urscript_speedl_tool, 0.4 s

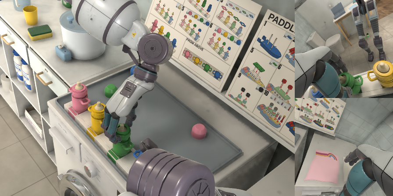R 160 609 328, 0 100 0, 97 0 26, 119, tips 21 -14 152, 30 130 154, 6 130 154. L -23 788 756, 2 100 1, 60 -2 80, 41, tips 23 -26 153, 34 -88 154, 9 -89 153. Camera 912, 4 66 75, 100 -6 0

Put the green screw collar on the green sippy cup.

speedl(in_tool([0.001, 0.000, 0.000, 0.00, 0.00, 0.00]), a=5) # right
rq_move(0) # right
set_thumb([0.000, 0.000, 0.000]) # right
set_index([0.000, 0.000, 0.000]) # right
set_middle([0.000, 0.000, 0.000]) # right
speedl(in_tool([0.001, 0.001, 0.000, -0.03, -0.02, 2.07]), a=5) # left
rq_move(198) # left
set_thumb([0.000, 0.000, 0.000]) # left
set_index([0.000, 0.000, 0.000]) # left
set_middle([0.000, 0.000, 0.000]) # left
